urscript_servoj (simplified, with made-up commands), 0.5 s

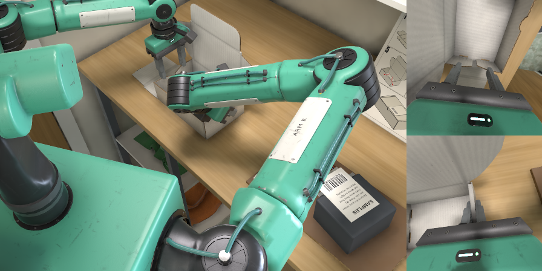R joints 96 17 -113 107 54 -90 126, 605 -73 44, 57 -32 -76, -50 -87 -1, 9. L joints 97 23 -105 76 100 -79 -69, 692 120 77, 0 -1 -100, -87 49 -1, 61. Torso joints 547. Base. Camera -168 -353 909, 59 28 -76, 33 -94 -9
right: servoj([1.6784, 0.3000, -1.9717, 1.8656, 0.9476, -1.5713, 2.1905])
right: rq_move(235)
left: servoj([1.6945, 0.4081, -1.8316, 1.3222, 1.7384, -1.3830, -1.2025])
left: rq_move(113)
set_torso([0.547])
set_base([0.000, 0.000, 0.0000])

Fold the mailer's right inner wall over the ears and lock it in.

right: servoj([1.6301, 0.3014, -2.0065, 1.8481, 0.8956, -1.5270, 2.1940])
right: rq_move(237)
left: servoj([1.6773, 0.4067, -1.8380, 1.3154, 1.7292, -1.3671, -1.2072])
left: rq_move(106)
set_torso([0.554])
set_base([0.000, 0.000, -0.0002])
